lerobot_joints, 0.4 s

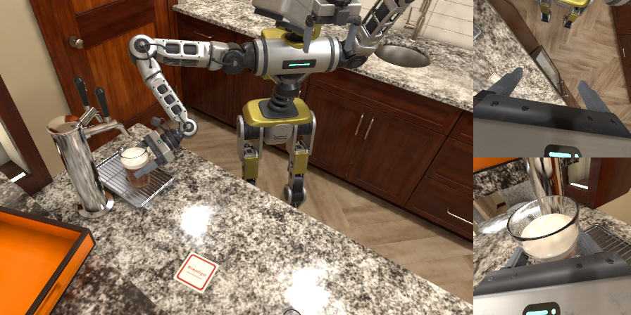R joints 11 101 -50 128 6 -90 -51, 327 -576 118, 38 -87 -31, -92 -40 0, 81. L joints 156 9 -104 77 -27 104 -112, 289 -2 466, 0 0 -100, 0 100 0, 110. Torso joints 473. Camera 1110 -411 881, -70 15 -69, 17 98 4
{"right_j1.pos": 11.3, "right_j2.pos": 100.8, "right_j3.pos": -50.0, "right_j4.pos": 127.8, "right_j5.pos": 5.9, "right_j6.pos": -89.9, "right_j7.pos": -51.3, "right_grip.pos": 74, "left_j1.pos": 155.7, "left_j2.pos": 9.0, "left_j3.pos": -103.9, "left_j4.pos": 76.5, "left_j5.pos": -26.5, "left_j6.pos": 104.2, "left_j7.pos": -112.4, "left_grip.pos": 100, "t1.pos": 473.4}

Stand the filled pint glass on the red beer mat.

{"right_j1.pos": 13.4, "right_j2.pos": 90.3, "right_j3.pos": -42.5, "right_j4.pos": 125.2, "right_j5.pos": -0.1, "right_j6.pos": -85.5, "right_j7.pos": -66.4, "right_grip.pos": 64, "left_j1.pos": 155.8, "left_j2.pos": 9.2, "left_j3.pos": -103.9, "left_j4.pos": 76.9, "left_j5.pos": -26.5, "left_j6.pos": 104.1, "left_j7.pos": -112.3, "left_grip.pos": 100, "t1.pos": 473.8}
